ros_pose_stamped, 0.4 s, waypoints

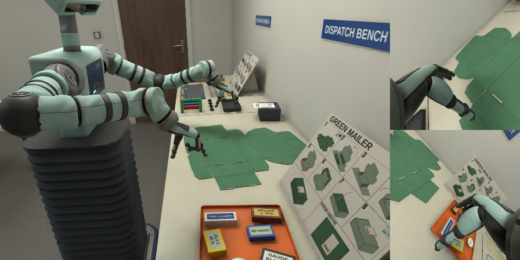R 445 -364 193, 0 0 -100, 100 0 0, 60, tips 13 -11 103, 13 88 104, 5 36 63. L 631 175 155, -4 -7 -100, -100 -4 4, 81, tips 13 10 103, 18 -89 104, 3 -90 105. Base. Camera 459 -1060 585, 1 91 -41, 100 -3 -5
right_pose: {position: {x: 0.4451, y: -0.3636, z: 0.1927}, orientation: {x: 0.707, y: 0.707, z: -0.001, w: 0.001}}
right_gripper: {position: 0.0599}
right_thumb: {thumb_x: 0.0127, thumb_y: -0.0105, thumb_z: 0.1032}
right_index: {index_x: 0.0130, index_y: 0.0876, index_z: 0.1043}
right_middle: {middle_x: 0.0050, middle_y: 0.0363, middle_z: 0.0625}
left_pose: {position: {x: 0.6314, y: 0.1748, z: 0.1546}, orientation: {x: 0.721, y: -0.692, z: 0.012, w: 0.040}}
left_gripper: {position: 0.0806}
left_thumb: {thumb_x: 0.0128, thumb_y: 0.0104, thumb_z: 0.1033}
left_index: {index_x: 0.0178, index_y: -0.0891, index_z: 0.1042}
left_middle: {middle_x: 0.0034, middle_y: -0.0896, middle_z: 0.1052}
base: {forward: 0.0000, left: 0.0000, turn_left: 0.000}

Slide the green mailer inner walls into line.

right_pose: {position: {x: 0.4452, y: -0.3637, z: 0.1932}, orientation: {x: 0.707, y: 0.707, z: -0.001, w: 0.001}}
right_gripper: {position: 0.0601}
right_thumb: {thumb_x: 0.0126, thumb_y: -0.0103, thumb_z: 0.1033}
right_index: {index_x: 0.0137, index_y: 0.0890, index_z: 0.1043}
right_middle: {middle_x: 0.0050, middle_y: 0.0363, middle_z: 0.0624}
left_pose: {position: {x: 0.6009, y: 0.2458, z: 0.0578}, orientation: {x: 0.750, y: -0.656, z: -0.056, w: 0.066}}
left_thumb: {thumb_x: 0.0127, thumb_y: 0.0103, thumb_z: 0.1033}
base: {forward: -0.0001, left: -0.0002, turn_left: 0.000}
